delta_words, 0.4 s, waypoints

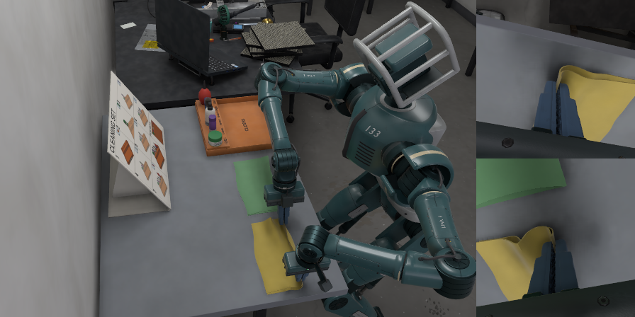R 156 1081 932, 4 98 -20, 98 -1 18, 3. L 188 1081 733, -3 98 20, -98 0 -18, 2. Base. Camera 1107, 1 67 75, 100 -2 0

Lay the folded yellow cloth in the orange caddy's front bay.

R left 42 up 129 tipaway 0 open 3 L left 40 up 129 close 2
